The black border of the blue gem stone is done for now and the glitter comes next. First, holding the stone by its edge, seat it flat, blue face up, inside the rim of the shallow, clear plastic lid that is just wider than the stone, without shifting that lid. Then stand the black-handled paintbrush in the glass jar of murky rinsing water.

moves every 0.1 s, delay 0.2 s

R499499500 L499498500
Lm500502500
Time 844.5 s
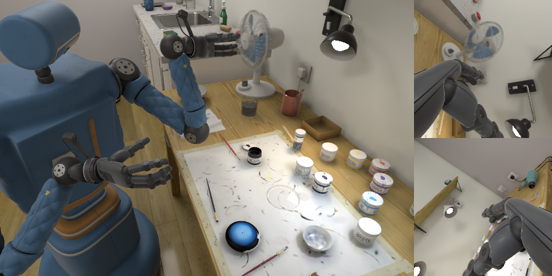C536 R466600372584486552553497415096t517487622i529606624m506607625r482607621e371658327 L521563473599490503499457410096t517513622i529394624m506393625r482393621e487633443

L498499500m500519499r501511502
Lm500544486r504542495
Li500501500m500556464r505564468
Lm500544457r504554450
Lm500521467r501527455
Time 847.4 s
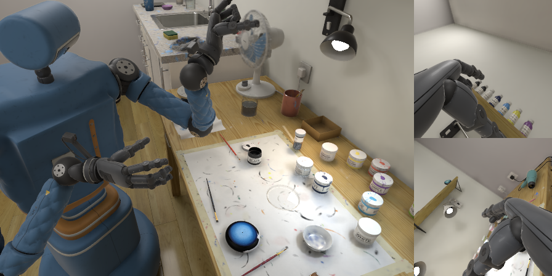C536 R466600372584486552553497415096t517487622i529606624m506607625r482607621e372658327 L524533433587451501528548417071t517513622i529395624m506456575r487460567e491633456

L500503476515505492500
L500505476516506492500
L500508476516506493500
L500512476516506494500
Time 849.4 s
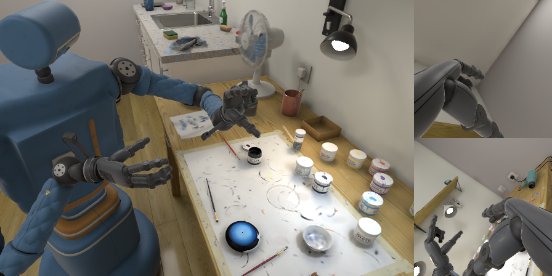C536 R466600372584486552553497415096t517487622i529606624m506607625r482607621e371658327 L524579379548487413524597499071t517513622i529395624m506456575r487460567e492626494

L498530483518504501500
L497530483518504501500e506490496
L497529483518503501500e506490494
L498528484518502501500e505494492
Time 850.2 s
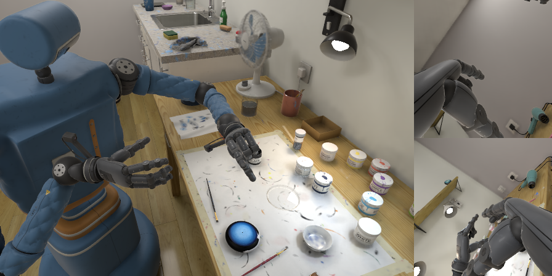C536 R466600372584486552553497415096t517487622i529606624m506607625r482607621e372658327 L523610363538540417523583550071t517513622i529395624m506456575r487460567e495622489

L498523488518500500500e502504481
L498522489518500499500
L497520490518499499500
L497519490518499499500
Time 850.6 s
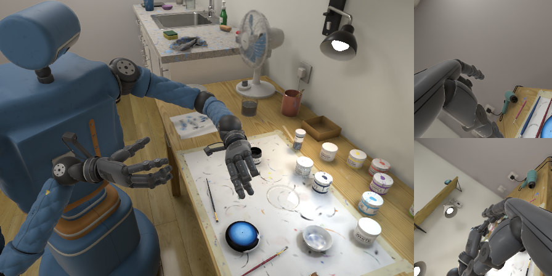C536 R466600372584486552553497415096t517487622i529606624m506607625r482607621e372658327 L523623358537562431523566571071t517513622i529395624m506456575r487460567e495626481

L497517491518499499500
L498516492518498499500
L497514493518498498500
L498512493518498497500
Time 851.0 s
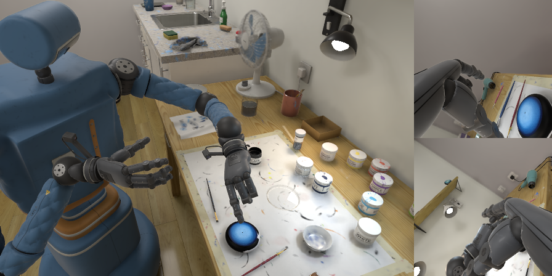C536 R466600372584486552553497415096t517487622i529606624m506607625r482607621e372658327 L522631355539576448522547586071t517513622i529395624m506456575r487460567e497624475

L498510494517497497500
L498507496516497497500
L498505498514498497500
L498502498511498498500
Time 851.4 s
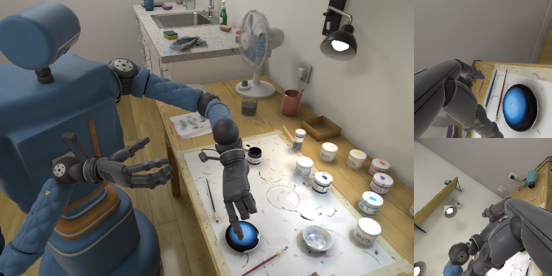C536 R466600372584486552553497415096t517487622i529606624m506607625r482607621e372658327 L522638353544586475519518596071t517513622i529395624m506456575r487460567e499618462

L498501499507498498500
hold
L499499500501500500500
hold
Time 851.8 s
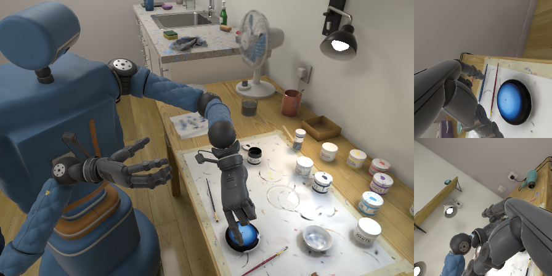C536 R466600372584486552553497415096t517487622i529606624m506607625r482607621e372658327 L522639353547587486517506598071t517513622i529395624m506456575r487460567e499615458

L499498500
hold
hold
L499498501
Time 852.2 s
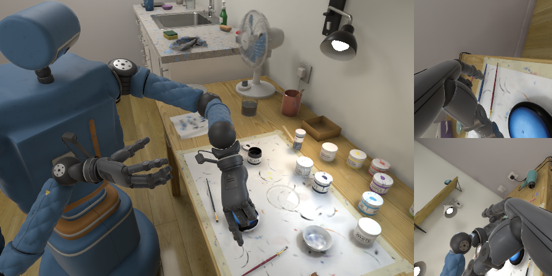C536 R466600372584486552553497415096t517487622i529606624m506607625r482607621e372658327 L522639353547587486517506598071t517513622i529395624m506456575r487460567e499615457

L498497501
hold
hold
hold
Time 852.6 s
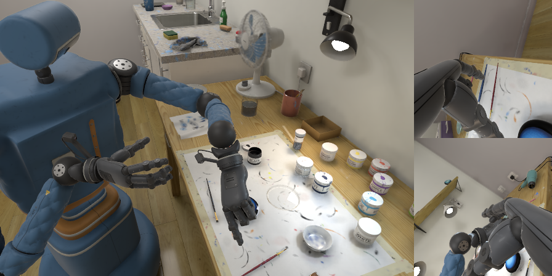C536 R466600372584486552553497415096t517487622i529606624m506607625r482607621e372658327 L522639353547587486517506598071t517513622i529395624m506456575r487460567e499615457

L499499505
L500500512
L502503521
L503505530
L504506538
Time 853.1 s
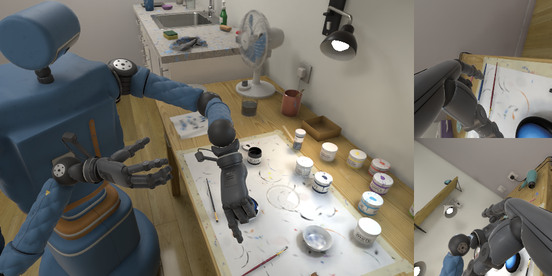C536 R466600372584486552553497415096t517487622i529606624m506607625r482607621e372658327 L522639355547587486517506598071t517513622i529395624m506456575r487460567e499615460

L505508540
L504515531
L502520519
L500519509
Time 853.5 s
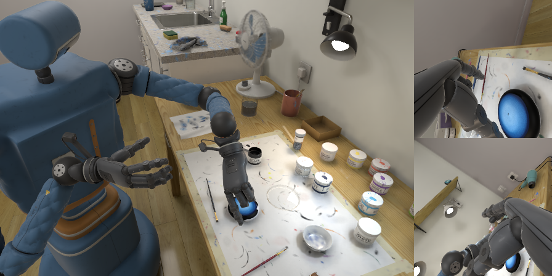C536 R466600372584486552553497415096t517487622i529606624m506607625r482607621e372658327 L524643372547587486517506598071t517513622i529395624m506456575r487460567e498618478

L499515502
L499510500
L499506500
hold
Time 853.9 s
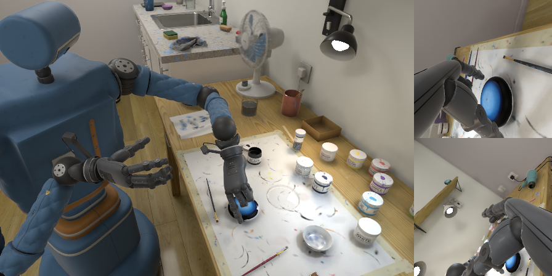C536 R466600372584486552553497415096t517487622i529606624m506607625r482607621e372658327 L525651376547587486517506598071t517513622i529395624m506456575r487460567e497620481

hold
hold
hold
hold
hold
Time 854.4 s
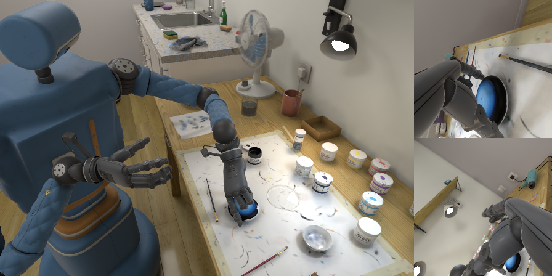C536 R466600372584486552553497415096t517487622i529606624m506607625r482607621e372658327 L525653376547587486517506598071t517513622i529395624m506456575r487460567e497621481

hold
Lt500495502i499510502
Lt500489502
hold
L499499499i500499500
Lt500492502i499508501r500500499
Lt501475503i498527501m500500497r500500497
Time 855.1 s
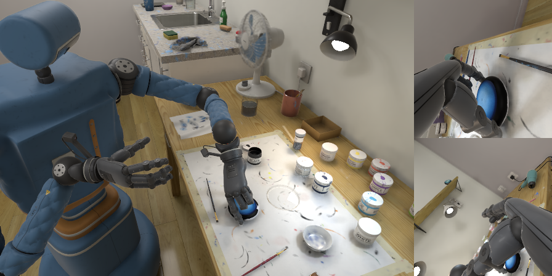C536 R466600372584486552553497415096t517487622i529606624m506607625r482607621e372658327 L525653376547587486517506598059t517505623i528402625m506456575r487460567e497621481

Lt501459500i496544497
Lt503454498i496547495m500500497r500500497
Lm500500497r500500497
Lt507455497i496545494m500500497r500500497
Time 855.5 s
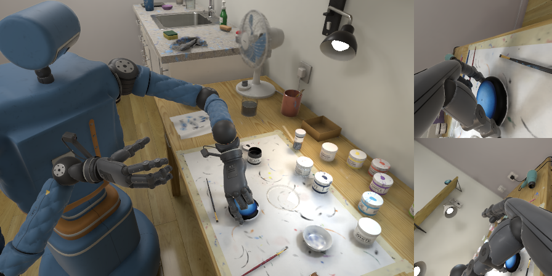C536 R466600372584486552553497415096t517487622i529606624m506607625r482607621e372658327 L525653376547587486517506598056t513503624i528405626m506456572r487460564e497621481

Lm500500497r500500497
Lm500500497r500500497
L499497500
L499494500t508455497m500500497r500499497
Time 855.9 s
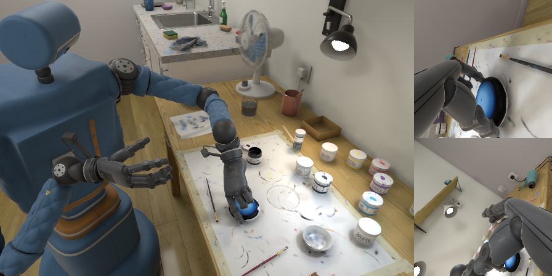C536 R466600372584486552553497415096t517487622i529606624m506607625r482607621e372658327 L525653376547587486517506598056t513503624i528405625m506456568r487460560e497621481

L500486501e503492498
L503477502m500500497e504487499
L512476505m500499498r500499499
L525481509
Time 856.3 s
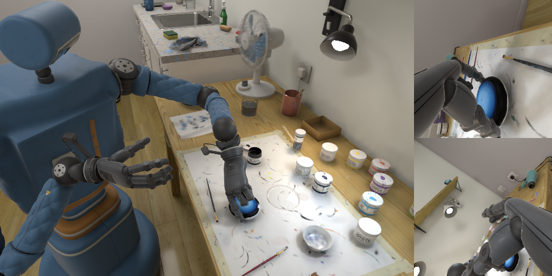C536 R466600372584486552553497415096t517487622i529606624m506607625r482607621e372658327 L525649376547587486517506598056t515503624i528405626m506456566r487459558e498620481

L534488513
L537494514
L538497514
L538497514
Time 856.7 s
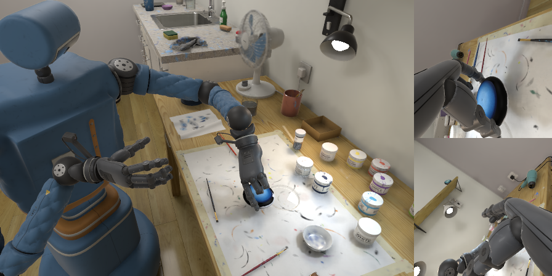C536 R466600372584486552553497415096t517487622i529606624m506607625r482607621e371658327 L537643380547587486517506598056t515503624i528405626m506455564r487458557e499615482

L532501512
L524506509
L514509506500500499500t508455497i496546494r500499499
L505507503
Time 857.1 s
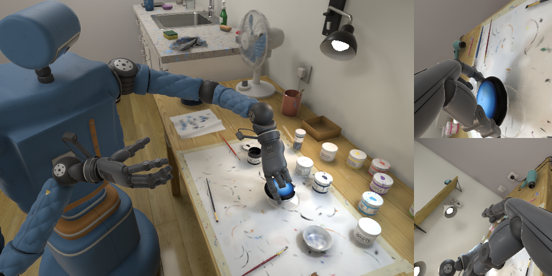C536 R466600372584486552553497415096t517487622i529606624m506607625r482607621e371658327 L553645386547587486517506598056t515503624i528405626m506455564r487458557e499614481

L500504501
hold
hold
hold
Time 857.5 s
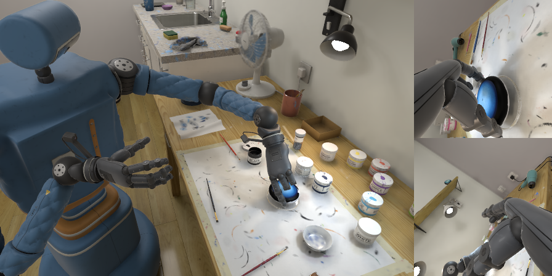C536 R466600372584486552553497415096t517487622i529606624m506607625r482607621e371658327 L556648387547587486518506598057t518503624i528405626m506455564r486457556e499615481

L499499499
L499501499
L498504499t504455497
L498505499
L498504500
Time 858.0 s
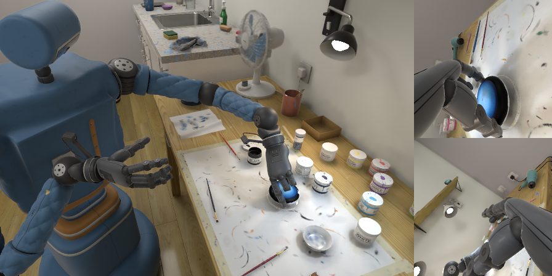C536 R466600372584486552553497415096t517487622i529606624m506607625r482607621e371658327 L556649387547587486518506598057t518503624i528405626m506455564r486457556e499616480

L498502500
L499500500
hold
hold
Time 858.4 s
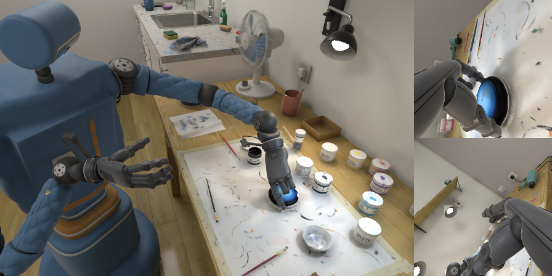C536 R466600372584486552553497415096t517487622i529606624m506607625r482607621e371658327 L556652387547587486518506598056t516503624i528405626m506455564r486457556e498617480

hold
L498498500t503477502i498524501
Lt501500500i500501500
Lt500501500i500499500
Lt500501500i500499500
Lt499501500i500498500
Lt500501500
